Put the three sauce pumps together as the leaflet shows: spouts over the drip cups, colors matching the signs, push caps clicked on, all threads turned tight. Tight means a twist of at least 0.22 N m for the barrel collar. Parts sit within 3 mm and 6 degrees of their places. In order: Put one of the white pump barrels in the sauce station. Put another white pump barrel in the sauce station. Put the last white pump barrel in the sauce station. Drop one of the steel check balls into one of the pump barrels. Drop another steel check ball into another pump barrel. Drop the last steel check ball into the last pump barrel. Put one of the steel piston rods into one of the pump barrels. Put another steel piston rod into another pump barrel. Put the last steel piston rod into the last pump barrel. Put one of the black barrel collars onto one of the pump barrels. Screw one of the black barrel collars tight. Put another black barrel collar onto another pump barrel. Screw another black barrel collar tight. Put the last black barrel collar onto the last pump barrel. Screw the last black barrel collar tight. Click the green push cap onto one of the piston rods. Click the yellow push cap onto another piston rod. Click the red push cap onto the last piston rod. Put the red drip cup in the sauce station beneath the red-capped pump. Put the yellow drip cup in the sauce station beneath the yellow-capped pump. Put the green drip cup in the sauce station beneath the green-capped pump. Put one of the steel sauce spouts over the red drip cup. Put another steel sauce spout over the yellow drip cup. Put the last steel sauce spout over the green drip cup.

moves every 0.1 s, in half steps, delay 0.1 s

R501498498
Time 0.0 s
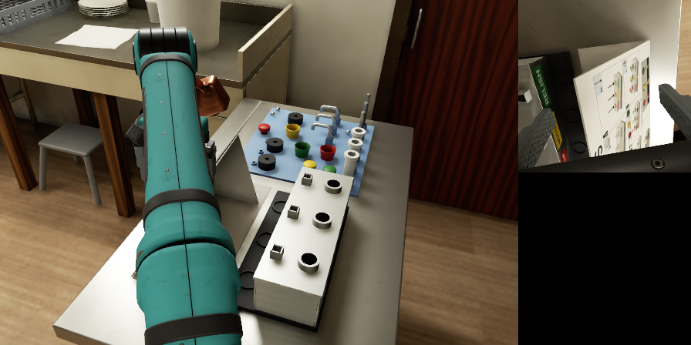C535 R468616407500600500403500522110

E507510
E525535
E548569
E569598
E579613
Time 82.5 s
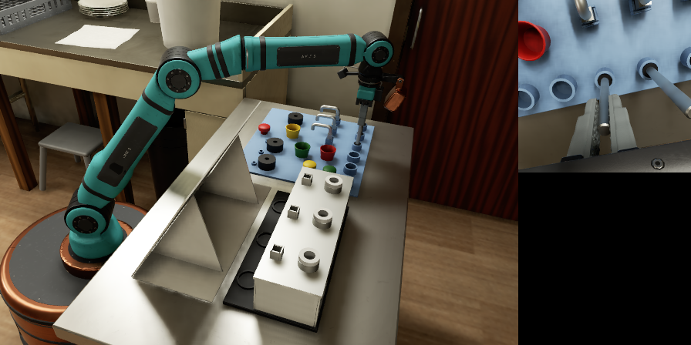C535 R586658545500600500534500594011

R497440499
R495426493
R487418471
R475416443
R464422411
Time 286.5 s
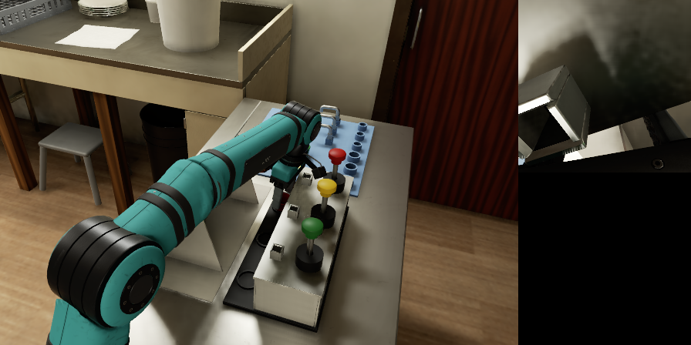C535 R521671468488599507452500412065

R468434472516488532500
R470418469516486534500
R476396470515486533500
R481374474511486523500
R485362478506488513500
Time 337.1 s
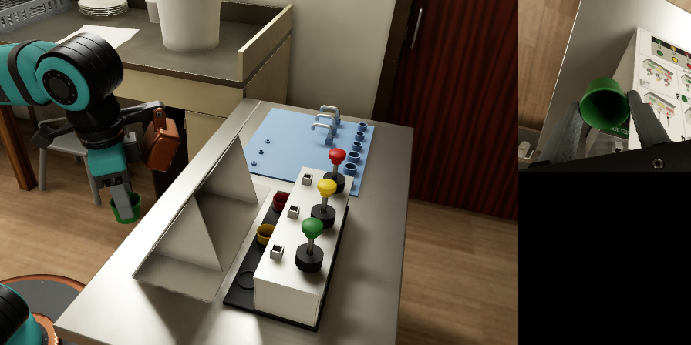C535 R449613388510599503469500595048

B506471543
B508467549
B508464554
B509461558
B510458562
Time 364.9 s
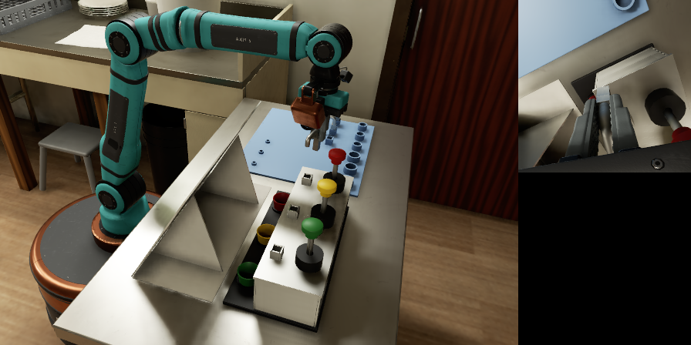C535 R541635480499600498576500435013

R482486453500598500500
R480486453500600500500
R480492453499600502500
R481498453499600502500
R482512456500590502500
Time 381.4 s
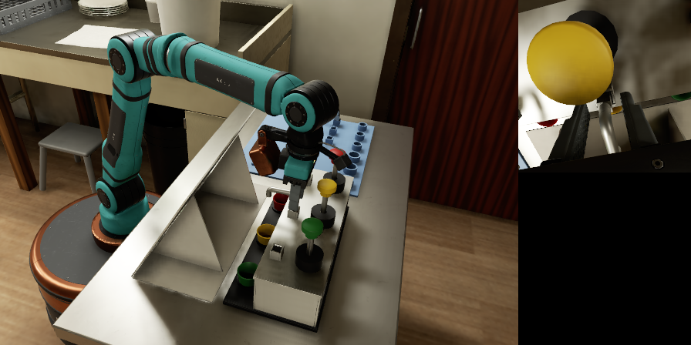C535 R526645432497600501468500405034

R513398540500452500500
R521392567500426500500
R532396585500404500500
R539404597500392500500
R545414601500386500500
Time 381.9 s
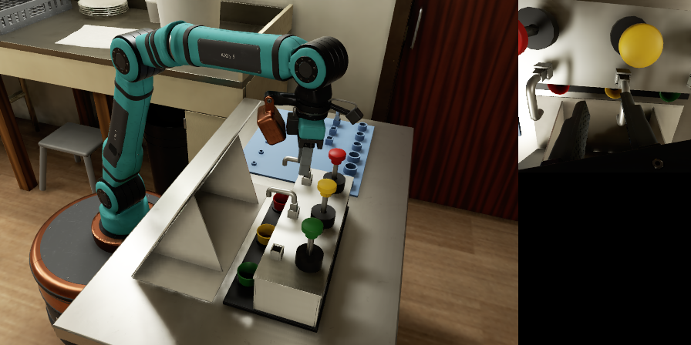C535 R530625444496600499514500401034

R547420603500384500500
R549426602501384498500
R548430604501384498500
R546438604503384497500
R544444605504384499500
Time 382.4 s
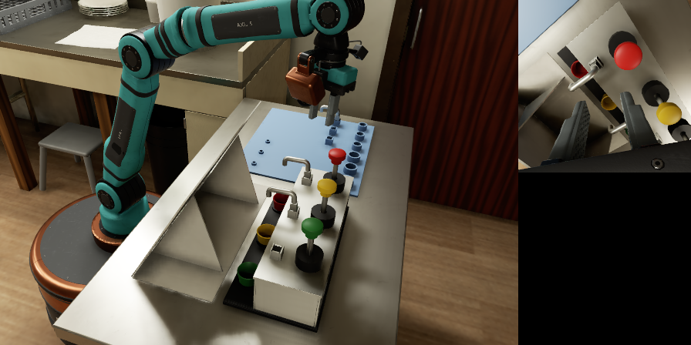C535 R541609465498600497584500445034

R542456604504384500500
R540466607502384499500
R536478608502384500500
R533484609502384498500
R532492606502384500500
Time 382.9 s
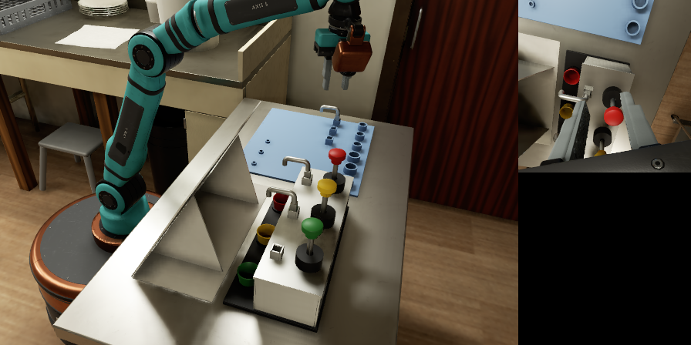C535 R551601490500600498593501536034

R533498605502384501500
R532502606502384501500
R532506607503384500500
R532510606503384500500
R531512604502384503500
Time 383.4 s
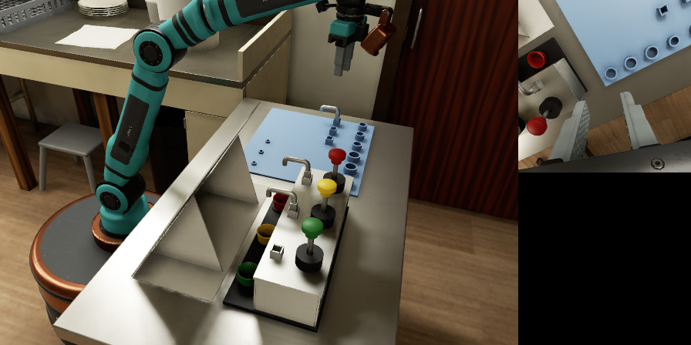C535 R558602510500600499541501591034

R530516604501384504500
R530520602501384504500
R530528600500386504500
R527534598500386502500
R526544599501384503500
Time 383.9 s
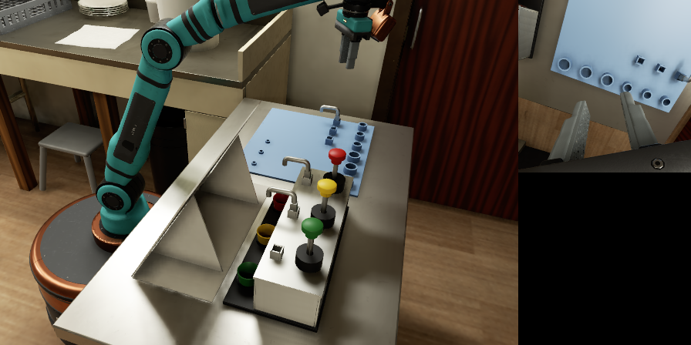C535 R565608533498600498451501587034

R523552598502384501500
R522560596503384500500
R520568594504384499500
R519572594503384498500
R516578592504384499500
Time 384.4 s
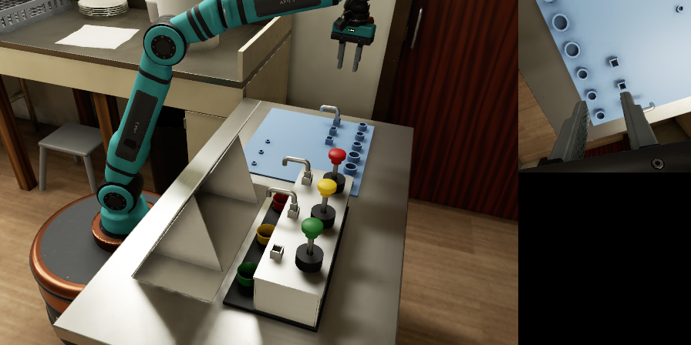C535 R570620551499600498404500528034

R514582593502384500500
R514586590502384500500
R513590589502384500500
R513596589502384501500
R512602584502388501500
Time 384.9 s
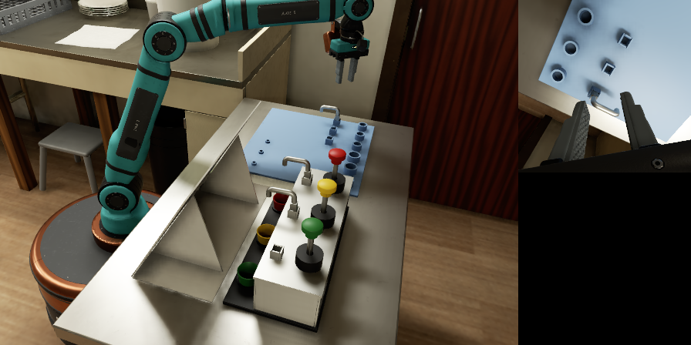C535 R574641572500600499421500438034

R511608577502396501500
R507602561501418501500
R503584541501446502500
R500554522500470500500
R499528509
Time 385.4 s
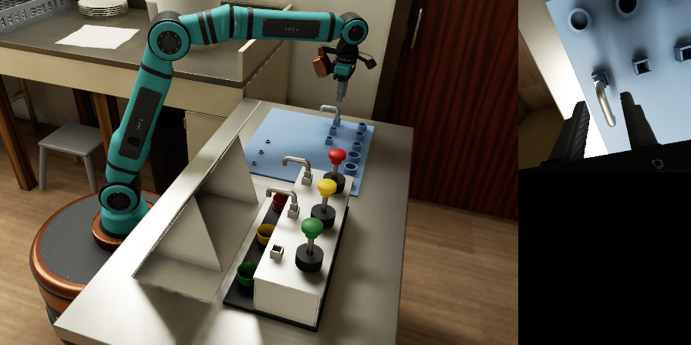C535 R576660584500600500464499407034

R499508503
hold
hold
R498512501
R498530501
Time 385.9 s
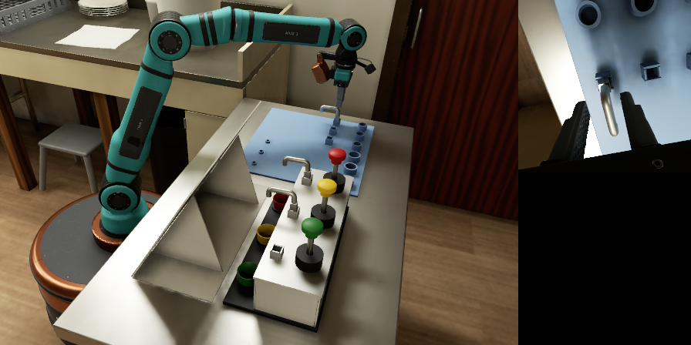C535 R576662585500600500468500405034

R497546499
R497554499
R497550499
R498540501
R498524501
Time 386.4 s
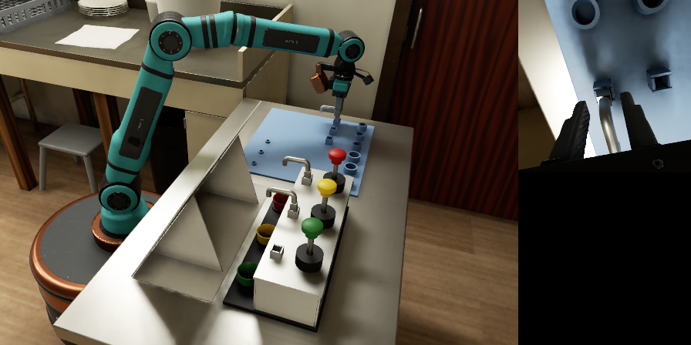C535 R576673584500600499468499405034

hold
hold
R498498501502500499466
hold
hold
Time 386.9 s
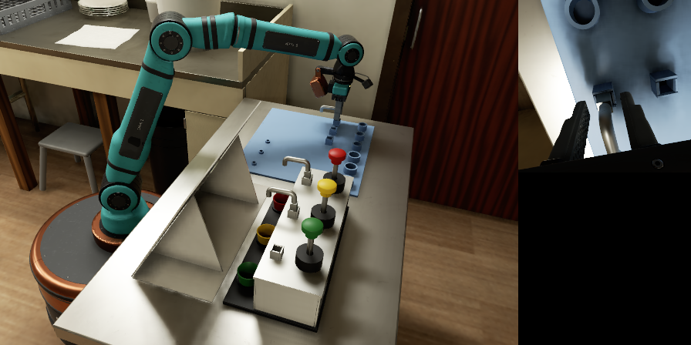C535 R576675584500600500468500405014

hold
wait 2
R498480501
R498460501
R498438501
R496424495500504500500
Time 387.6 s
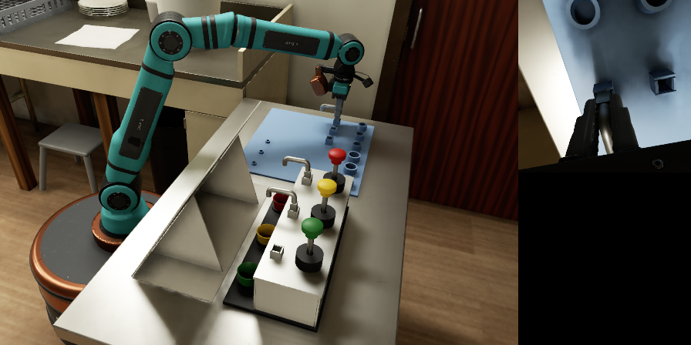C535 R576669585500600500468500405013

R490414476500524500500
R482410453500550500500
R472418427500578500500
R467432409500596500500
R464446400501606502500
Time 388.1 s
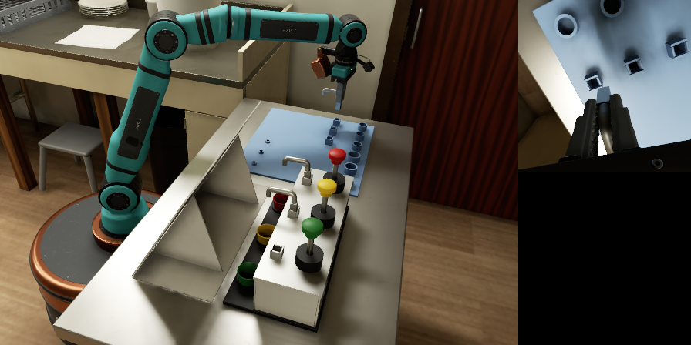C535 R573654576500600500440500420013

R464456396501610502500
R462462396499610502500
R462464395499612502500
R461464395500612500500
R462466394500612500500
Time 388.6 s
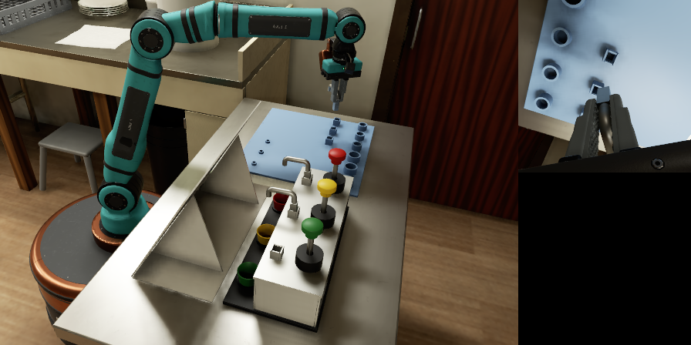C535 R566646554500600501401500489013

R461464395500612500500
R461466394500612500500
R462466392500610500500
R461466392499610498500
R461466392499612498500
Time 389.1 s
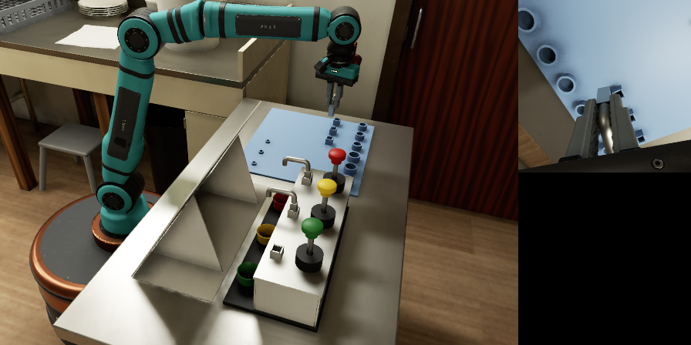C535 R558639531501600502424499565013

R459466393499612499500
R461466392498612499500
R461466391498610499500
R460466391498610499500
R458468389498612500500
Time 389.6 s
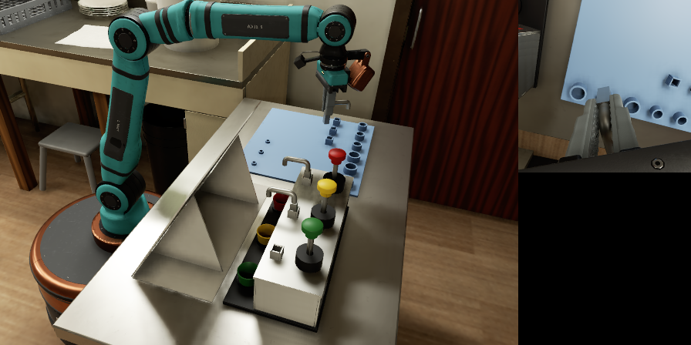C535 R551632508503600501497500600013

R458468388498612498500
R459470388498612498500
R459470387497612499500
R459474387497612499500
R458480385498610501500
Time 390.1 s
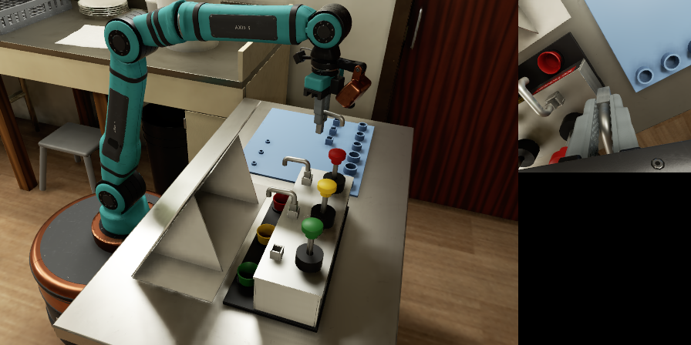C535 R541626481503600498577499563013

R457486385499610502500
R458490384499610502500
R458494384500612500500
R458496384500612500500
R457498383498612500500
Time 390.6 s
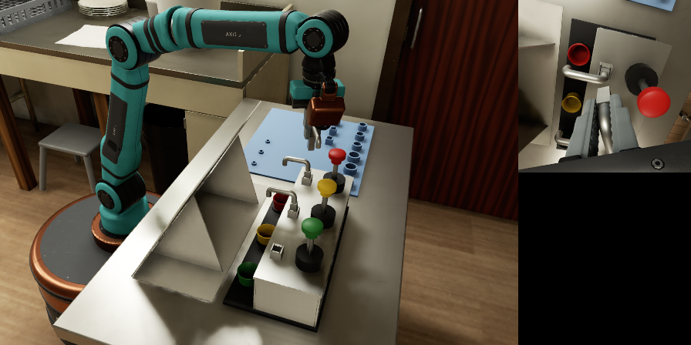C535 R533624456500600497599500486013

R457498383498612502500
R459500383499612503500
R458504382500612500500
R458508382500610500500
R455514382500610500500
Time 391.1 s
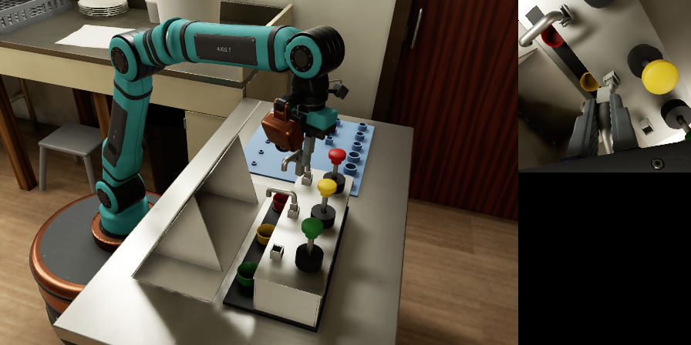C535 R525625433498600498563500423013

R457522383500610500500
R458532383500610500500
R459544388500606500500
R466554408498588500500
R473558435498562500500
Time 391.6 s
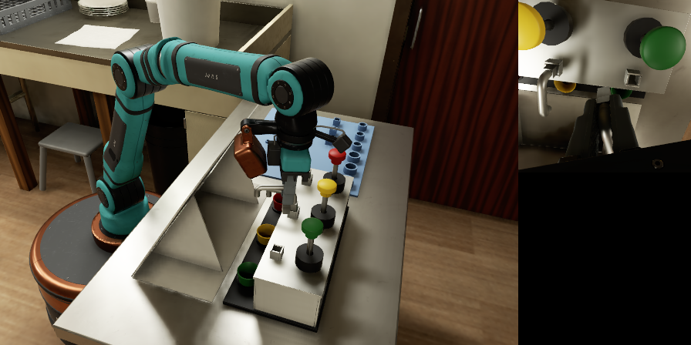C535 R517632408498600501488501401013

R484548466498536500500
R490532486
R495516497
hold
hold
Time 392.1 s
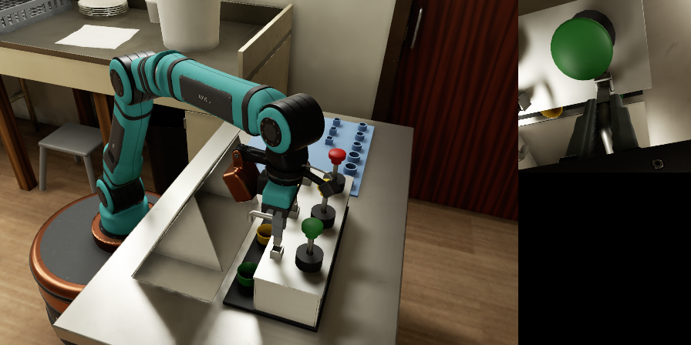C535 R514641402497600501467500406013

R498496501
hold
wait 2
R499504503
R497510503
R497518503
